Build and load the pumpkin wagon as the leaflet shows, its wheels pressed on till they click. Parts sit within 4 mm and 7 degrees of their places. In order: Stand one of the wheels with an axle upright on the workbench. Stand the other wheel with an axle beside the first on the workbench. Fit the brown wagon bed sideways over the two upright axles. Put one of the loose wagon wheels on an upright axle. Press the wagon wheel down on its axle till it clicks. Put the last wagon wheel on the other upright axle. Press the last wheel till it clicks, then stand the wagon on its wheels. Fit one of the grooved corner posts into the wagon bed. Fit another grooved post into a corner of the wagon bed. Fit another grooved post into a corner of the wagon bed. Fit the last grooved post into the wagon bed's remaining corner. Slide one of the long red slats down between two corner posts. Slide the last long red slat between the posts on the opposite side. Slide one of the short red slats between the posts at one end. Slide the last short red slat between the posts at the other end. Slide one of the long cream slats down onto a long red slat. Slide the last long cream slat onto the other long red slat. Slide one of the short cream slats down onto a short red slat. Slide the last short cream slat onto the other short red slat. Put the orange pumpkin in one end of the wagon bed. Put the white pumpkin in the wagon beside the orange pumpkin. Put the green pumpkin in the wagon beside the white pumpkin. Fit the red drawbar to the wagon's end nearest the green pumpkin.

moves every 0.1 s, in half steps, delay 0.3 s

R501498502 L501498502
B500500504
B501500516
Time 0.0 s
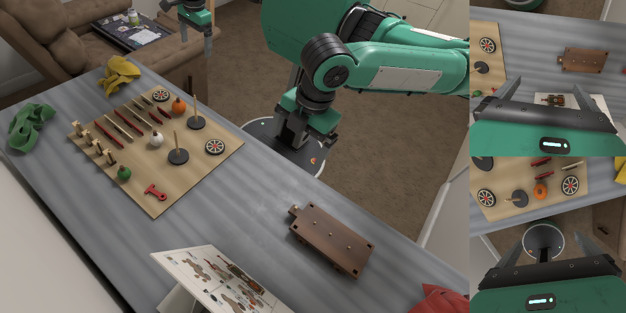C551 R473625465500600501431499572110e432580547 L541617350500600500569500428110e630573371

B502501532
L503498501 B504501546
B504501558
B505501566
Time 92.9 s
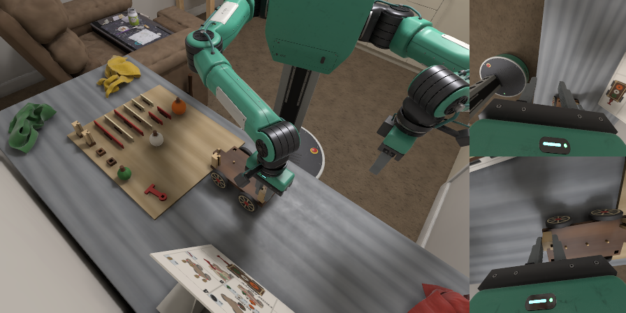C551 R526660346500600501425499566020e484604429 L595627349499600500433500425046e676594388

hold
hold
R498500504500500500510
hold
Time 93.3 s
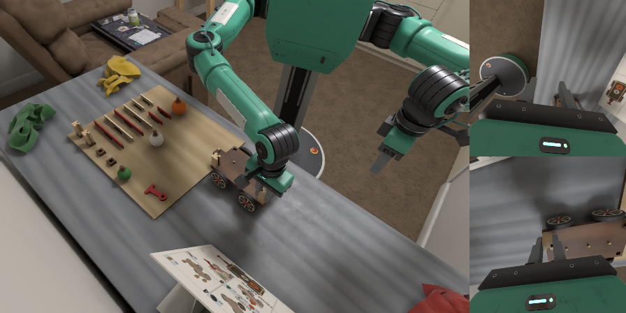C551 R527662346500600501425499566020e484605429 L595627349499600500433500425046e676594388

hold
hold
hold
hold
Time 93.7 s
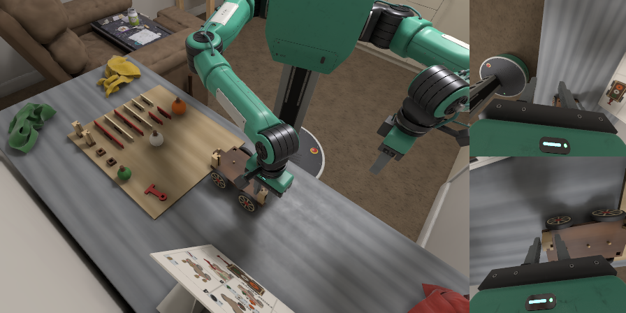C551 R526662346500600502425499566030e484605429 L595627349499600500433500425046e676594388

R498466504
R490440507500502500506
R456446521500514500500
R420474538500526500500
R395492544499532498500
R391498545499534498500
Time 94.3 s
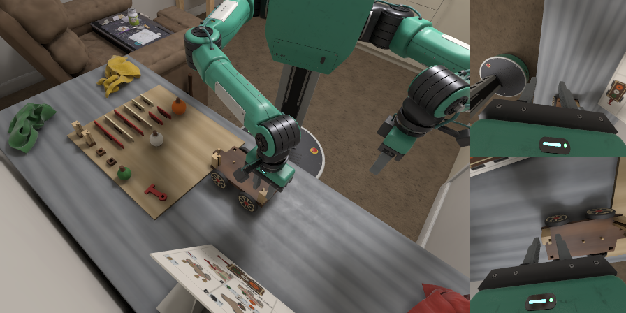C551 R525654347500600502426499567036e483602429 L595627349499600500433500425046e676594388

R393502545500536500500
R395502547501536502500
R395502547502534499500
R392502546502534499500
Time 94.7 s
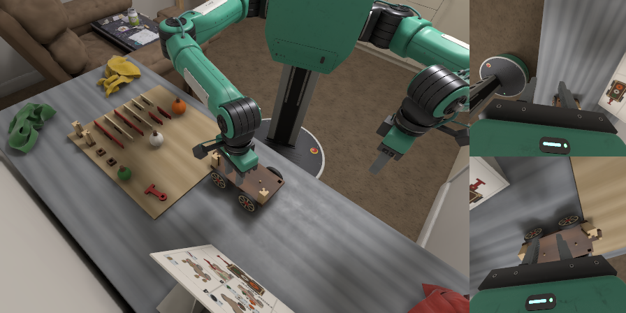C551 R501653357500600501447500585036e461601441 L594627349499600500433500425046e676594388

R392504546500536500500
R393502545500536500500
R393502545500534500500
R393502545501534502500
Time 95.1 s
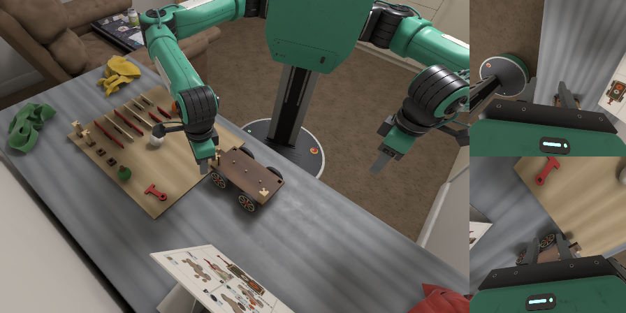C551 R481654365500600501467499594036e450602450 L594627349499600500433500425046e676595388

R395502547501534502500
R393502545500534500500
R393502545500534500500
R393502545500536500500e471496547
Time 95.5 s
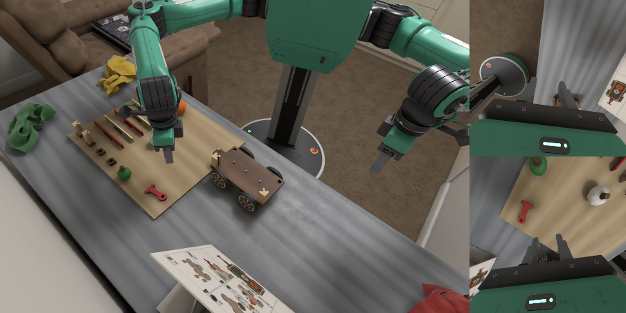C551 R456655376500600501496499600036e436603466 L594627350499600500433500425046e676595388

R393500545500536500500
R393500545498534501500
R396502546499534503500
R396502546501534502500
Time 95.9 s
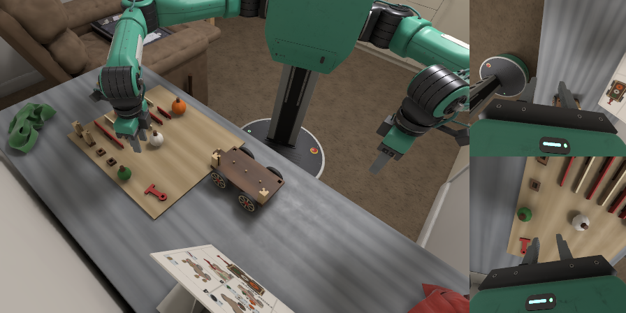C551 R433656385501600500521499598036e429603478 L594627350499600500433500425046e676595388

R395502544500536500500
R395502544500536500500
R396504546500534500500
R404508543499530503500
